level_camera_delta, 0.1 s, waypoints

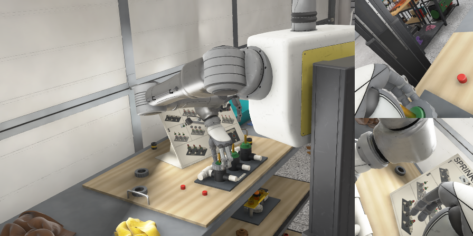R 177 540 1632, 0 100 0, -100 0 3, 76, tips 11 5 134, 26 97 136, 7 97 136, -11 43 71. L 118 651 1436, 0 100 0, -46 0 89, 52, tips 13 -16 134, 25 -84 135, 7 -84 135, -11 -47 60. Base. Camera 741, -2 30 95, 100 7 0

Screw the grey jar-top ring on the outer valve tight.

R500500500500500500499t500501500i500499500m500501500r500500500 L499499500500499500486t500498500i500501500m500501500r500501500 B500500499
